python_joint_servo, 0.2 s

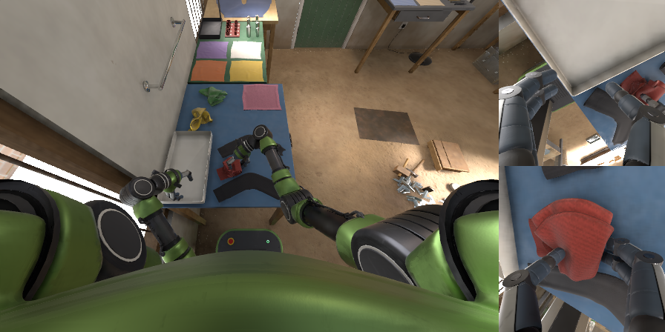R joints -19 19 74 61 -98 89, 494 71 786, -16 32 -93, 41 -84 -36, 46, tips 0 -32 145, 12 31 146, -12 31 146. L joints 34 -24 140 43 -91 125, 342 285 882, 13 -7 -99, 84 -51 15, 66, tips 0 42 146, 12 -41 147, -12 -41 147. Torso joints 589. Base. Head 0 63. Camera 95 1 1575, 45 0 -89, 0 -100 0
right.servo_j([-0.323, 0.338, 1.283, 1.070, -1.713, 1.550])
right.gripper.move(0.046)
right.move_thumb(0.000, -0.032, 0.145)
right.move_index(0.012, 0.031, 0.146)
right.move_middle(-0.012, 0.031, 0.146)
left.servo_j([0.599, -0.412, 2.447, 0.753, -1.583, 2.185])
left.gripper.move(0.066)
left.move_thumb(0.000, 0.042, 0.146)
left.move_index(0.012, -0.041, 0.147)
left.move_middle(-0.012, -0.041, 0.147)
torso.move(0.589)
base.move(0.000, 0.000, 0.000)
head.move(0.001, 1.101)

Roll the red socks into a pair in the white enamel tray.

right.servo_j([-0.321, 0.339, 1.269, 1.080, -1.712, 1.544])
right.gripper.move(0.038)
right.move_thumb(0.000, -0.027, 0.145)
right.move_index(0.012, 0.027, 0.145)
right.move_middle(-0.012, 0.027, 0.146)
head.move(0.003, 1.100)
